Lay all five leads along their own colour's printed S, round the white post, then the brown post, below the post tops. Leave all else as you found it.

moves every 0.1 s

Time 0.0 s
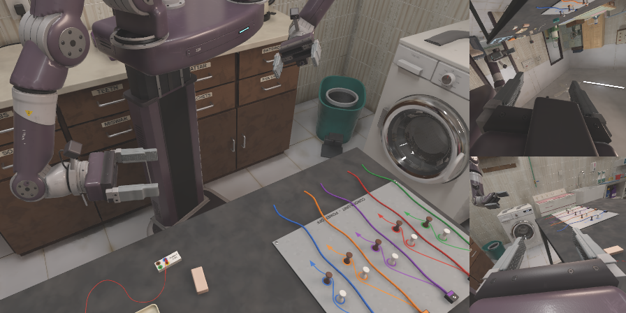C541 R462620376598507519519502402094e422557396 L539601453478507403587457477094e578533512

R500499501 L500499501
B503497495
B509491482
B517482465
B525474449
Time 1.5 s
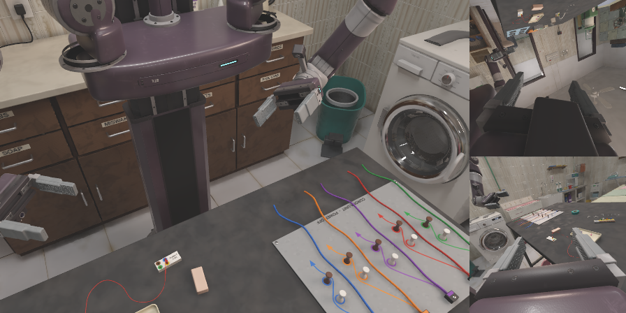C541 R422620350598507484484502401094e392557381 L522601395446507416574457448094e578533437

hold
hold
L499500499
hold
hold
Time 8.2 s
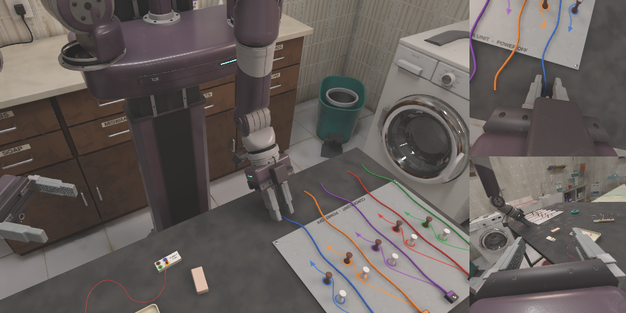C541 R422620349599507484484503401094e392557381 L528652373531585457418500443025e510533399

L501507500
hold
L501504502500500501474
hold
hold
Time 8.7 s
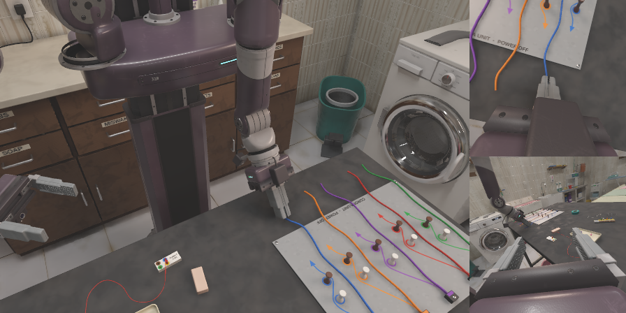C541 R422620349599507484484502401094e392557381 L529652374531584456418501442003e510534399

hold
hold
hold
L499492498500503501500
L499479498500505501500
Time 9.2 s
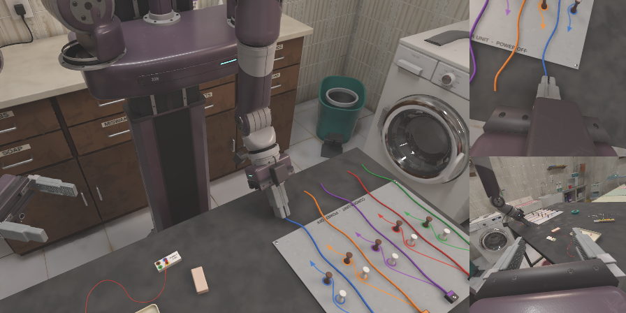C541 R422620349599507484484502401094e392558381 L528650373529585456417500445002e511533399

L501465498500506500500
L502458497500507499500
L501455493499506499500
L500455489498503499500
L499458486498500499500
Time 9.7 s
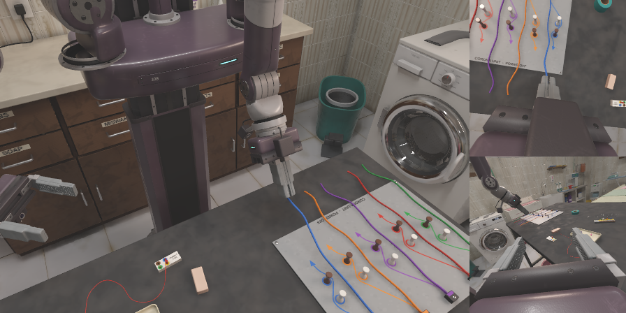C541 R422620349599507484484502401094e392557381 L528629369526584452412500452002e513513405

L498461484498499498500
L499467484498498498500
L499473487498498499500
L500484492
hold
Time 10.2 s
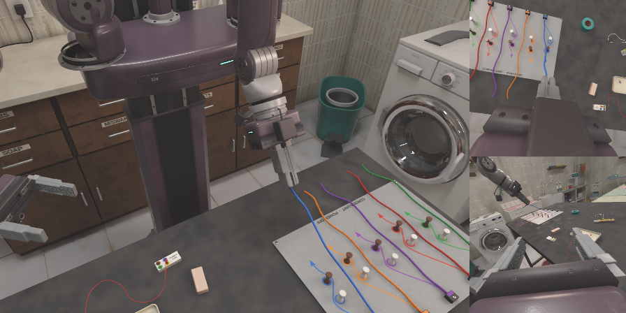C541 R422620349599507484484502401094e392557381 L527616362529582450413500450002e511501409

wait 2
L500499501
L500497499
L500486490499499499500
L499475478498498499500
L496469468498497499500
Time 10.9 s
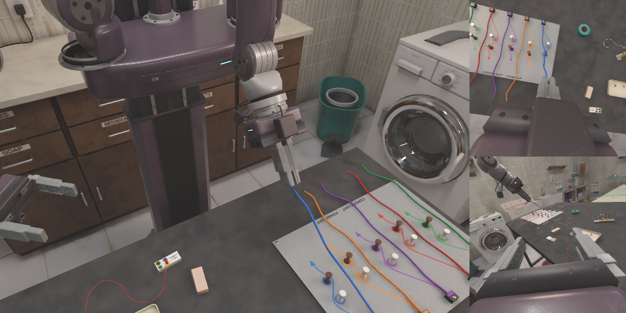C541 R422620349599507484484502401094e392557381 L526610357530581449414500449002e510498409

L493469462497496498500
L487476457497496498500
L480486455497495498500
L475498456498495498500
L472508460498496499500
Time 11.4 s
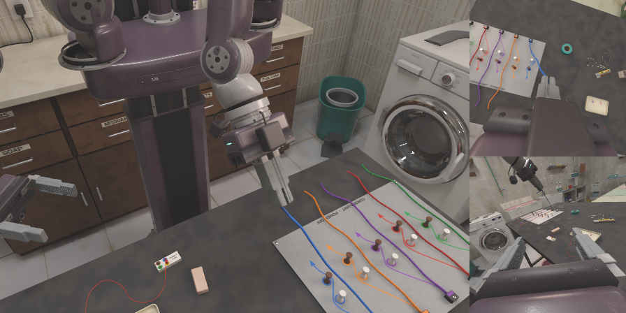C541 R422620349598507484484502401094e392557381 L519601337536578449418500443002e503497400

L473517467498497499500
L475523475498497500500
L481525485
L487525495500500501500
L495522510
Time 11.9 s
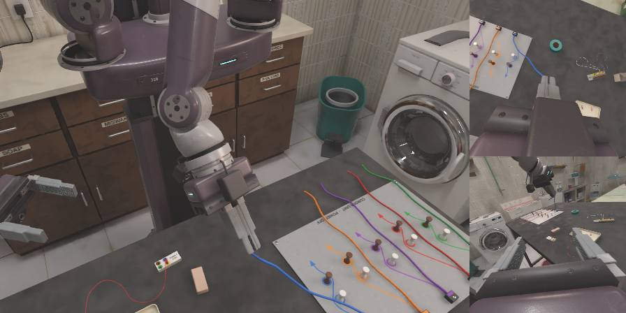C541 R422620349599507484484503401094e392557381 L506613323540577450421501439003e494511391

L501519524501502502500
L509513536501503502500
L517509545502504502500
L525500546502504502500
L533492542502504501500
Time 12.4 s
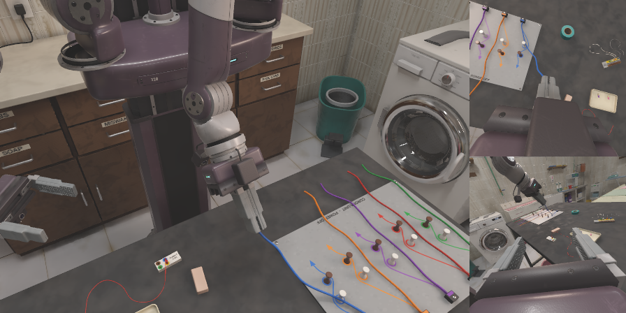C541 R422620349599507484484502401094e392557381 L510619339535579450418500443003e498508396

L539483533502505500500
L544479525501506500500
L547478518500507499500
L550479513500507499500
L553485509500508499500
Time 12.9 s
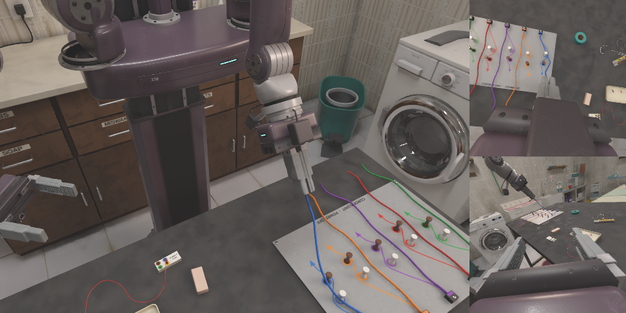C541 R422620349599507484484502401094e392557381 L534609352527580447411500454003e517497408

L554492508499508499500
L553502510499508499500
L550510512500508499500
L542522516501506499500
L534531520501504500500
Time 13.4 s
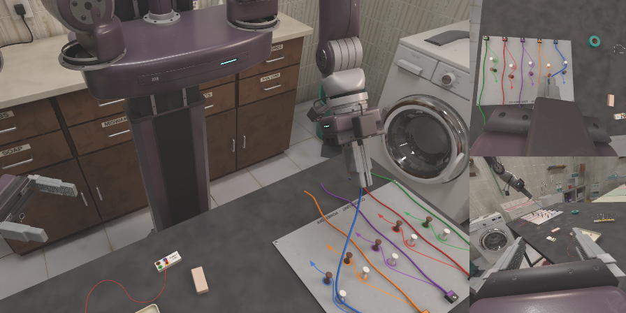C541 R422620349599507484484502401094e392557381 L558610356520580443406500466003e536501413

L524539523502502500500
L515543524502501500500
L501544522502499500500
L488542520503497501500
L473537518503496501500
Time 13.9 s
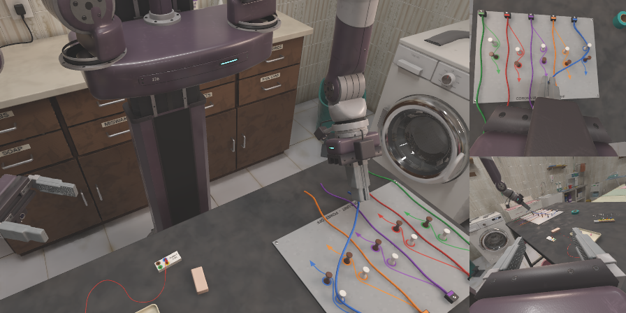C541 R422620349599507484484502401094e392557381 L565632367518582446405500468003e546517410

L462532515503496501500
L454526511502495500500
L450520505501495500500
L448514500501494501500
L447509494500494501500
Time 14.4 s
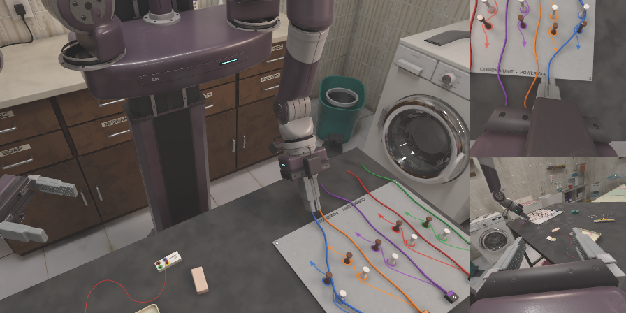C541 R422620349599507484484502401094e392557381 L541646372523585452409501458003e528528401

L450504488500494501500
L455500482500493501500
L463502480500492501500
L471505481500493501500
L481509485500495501500
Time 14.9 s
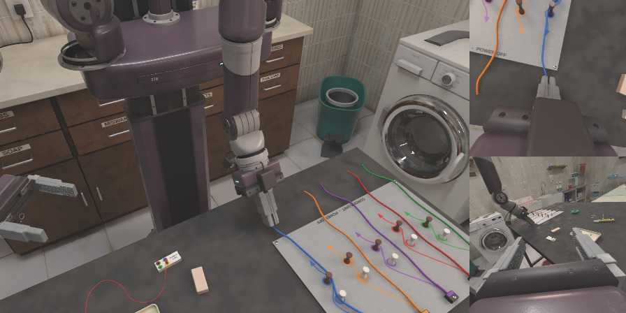C541 R422620349599507484484502401094e392557381 L519649364529585456416501446003e504530395

L489511489499497501519
L496508495
hold
hold
L500499501
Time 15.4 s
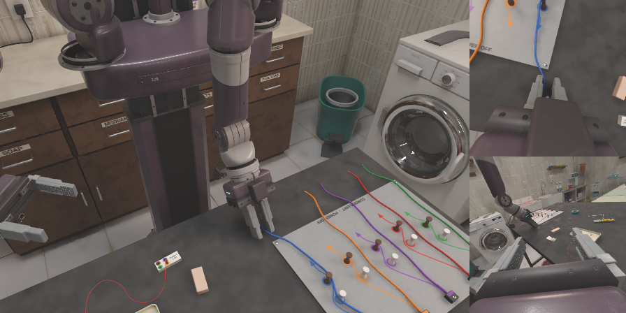C541 R422620349599507484484502401094e392557381 L516652361530585456417500444022e501534394

hold
hold
hold
L504488504500501500504
L508478508500502500500
L515475515500503500500
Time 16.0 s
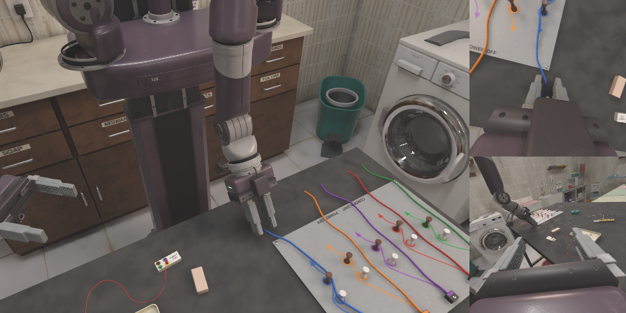C541 R422620349599507484484503401094e392557381 L518648362529585455416500445026e502529395

L523479522500504500500
L530485528500505500500
L534490532500506499500
L535496533500506499500
L535499533500505499500
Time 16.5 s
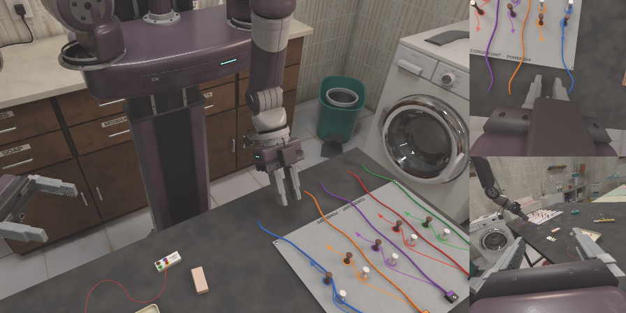C541 R422620349599507484484502401094e392557381 L532641376525585453411500454026e519522402

L534502532500504499500
L531503530500504499500
L526504525500504500500
L520503520500503500500
L511502512
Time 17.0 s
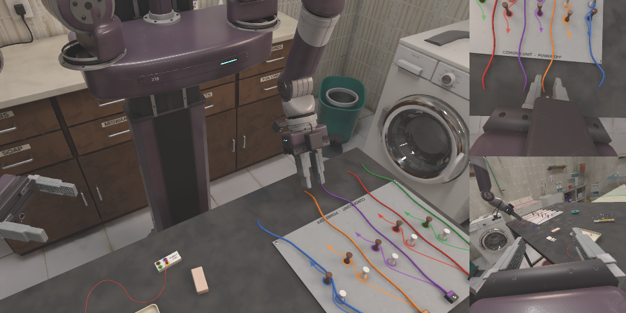C541 R422620349599507484484502401094e392558381 L546642388521585451408499460026e540524410

L504501505
hold
hold
L504509494
L507519488500501500500
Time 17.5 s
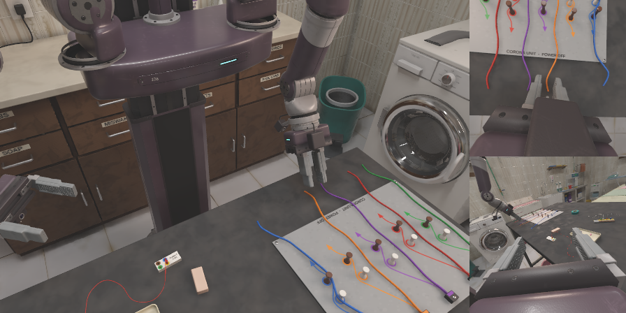C541 R422620349599507484484502401094e392557381 L548644389521585451408500461026e541526410

L506522489
L503517493
L501512497
L501507500
hold
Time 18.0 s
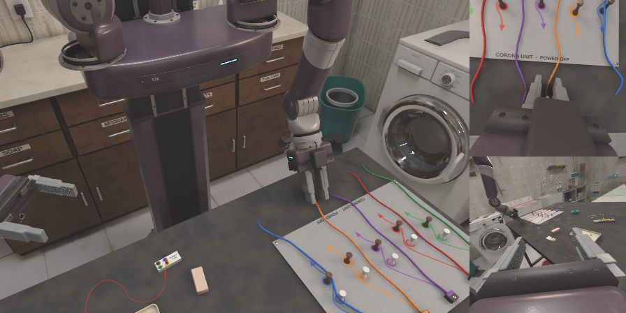C541 R422620349599507484484502401094e392557381 L550652385520585451408500462025e542534407

hold
hold
L500501502500500500474
hold
L500501501
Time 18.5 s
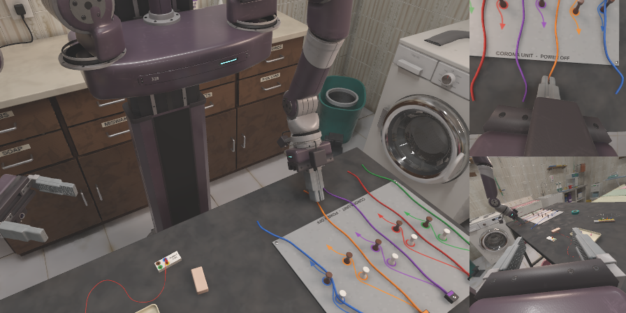C541 R422620349599507484484502401094e392557381 L549652386520585451408500462002e542534408

hold
hold
hold
L497490496500498500500
L492479493500495500500
L488468491500493500500
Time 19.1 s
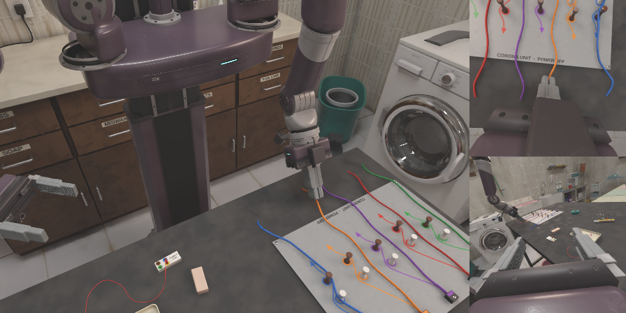C541 R422620349599507484484502401094e392557381 L547647384523585452410500457002e538530406

L487462489499492500500
L489459487499493500500
L492459485499495500500
L495460483
L498461483498499499500
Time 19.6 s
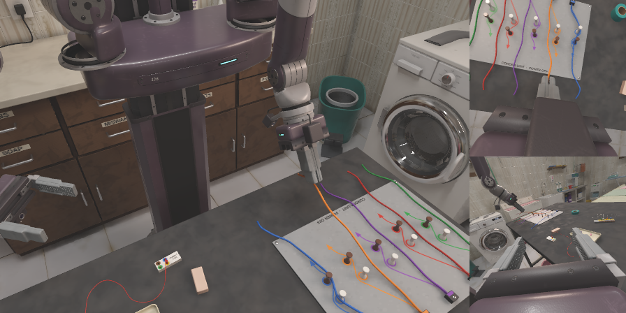C541 R422620349599507484484502401094e392557381 L543626376528584453414500449002e526510408

L499467485498500499500
L500473487498500499500
L501484492
L501493497
hold
hold
